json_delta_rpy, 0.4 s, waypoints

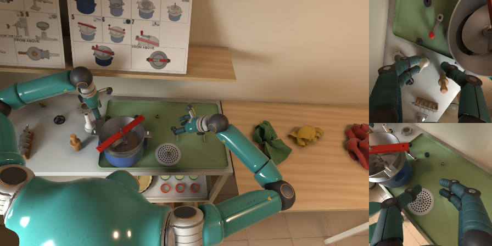R 482 -148 172, 35 60 -72, 85 -52 -1, 35, tips 0 -26 146, 12 25 146, -12 26 147. L 462 191 170, 19 -2 -98, -84 -52 -15, 41, tips 0 30 146, 12 -29 147, -12 -29 147. Base. Camera -162 -180 1033, 61 1 -79, 18 -98 13

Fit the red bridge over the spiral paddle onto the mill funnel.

{"right": {"position": {"x": -0.2, "y": -0.1, "z": 0.0}, "rotation": {"roll": -0.2, "pitch": -0.4, "yaw": 0.0}, "thumb": {"thumb_x": 0.0, "thumb_y": -0.3, "thumb_z": 0.1}, "index": {"index_x": 0.0, "index_y": -0.1, "index_z": -0.3}, "middle": {"middle_x": 0.0, "middle_y": -0.1, "middle_z": 0.0}}, "left": {"position": {"x": -45.0, "y": -66.5, "z": 32.4}, "rotation": {"roll": -1.2, "pitch": 6.6, "yaw": 16.7}, "thumb": {"thumb_x": 0.0, "thumb_y": 0.1, "thumb_z": 0.0}, "index": {"index_x": 0.0, "index_y": 0.0, "index_z": -0.1}, "middle": {"middle_x": 0.0, "middle_y": 0.0, "middle_z": -0.1}}}
